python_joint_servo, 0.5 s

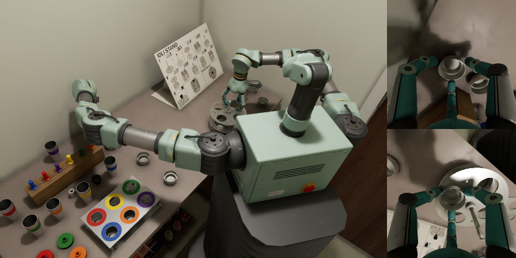R joints 94 18 -95 95 -119 103 93, 496 -36 105, 0 0 -100, -65 76 0, 53, tips 0 -33 147, 30 18 147, -30 18 147. L joints 85 65 -97 58 -115 95 -110, 493 603 34, 0 0 -100, 28 -96 0, 61, tips 0 38 147, 34 -20 147, -33 -19 147. Torso joints 356. Base. Camera -440 409 969, 67 -18 -72, -22 -98 4
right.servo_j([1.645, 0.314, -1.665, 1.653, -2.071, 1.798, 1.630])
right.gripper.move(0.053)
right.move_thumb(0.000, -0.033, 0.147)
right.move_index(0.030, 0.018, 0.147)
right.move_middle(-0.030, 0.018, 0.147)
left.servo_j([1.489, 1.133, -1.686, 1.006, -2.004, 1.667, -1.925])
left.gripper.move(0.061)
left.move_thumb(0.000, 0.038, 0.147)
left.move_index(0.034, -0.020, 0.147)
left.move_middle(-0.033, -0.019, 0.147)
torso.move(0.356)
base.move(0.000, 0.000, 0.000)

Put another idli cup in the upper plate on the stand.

right.servo_j([1.699, 0.321, -1.656, 1.633, -2.032, 1.834, 1.571])
right.gripper.move(0.074)
right.move_thumb(0.000, -0.045, 0.147)
right.move_index(0.038, 0.022, 0.147)
right.move_middle(-0.039, 0.022, 0.147)
left.servo_j([1.477, 1.132, -1.682, 1.005, -1.999, 1.652, -1.918])
left.gripper.move(0.034)
left.move_thumb(0.000, 0.028, 0.147)
left.move_index(0.026, -0.015, 0.147)
left.move_middle(-0.025, -0.014, 0.147)
